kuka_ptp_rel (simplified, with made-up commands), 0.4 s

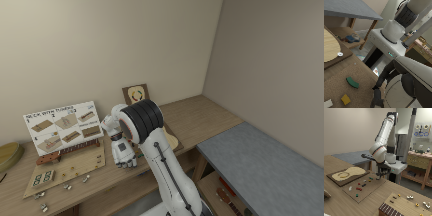R joints -19 30 101 -28 105 153, 452 133 23, 0 -1 -100, -98 -20 0, 0, tips 24 51 155, 27 79 157, 9 61 92, -14 58 82, -30 58 74. Torso joints 522. Base. Camera 21 120 725, 74 -35 -58, -43 -90 0

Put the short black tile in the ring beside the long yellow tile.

PTP_REL {A1 0.51, A2 -0.26, A3 -0.96, A4 -3.65, A5 2.19, A6 -5.39}
SET_middle({middle_x 0.0, middle_y 1.8, middle_z -1.4})
SET_ring({ring_x 0.4, ring_y 1.6, ring_z -1.6})
SET_little({little_x -0.6, little_y 0.9, little_z -0.4})
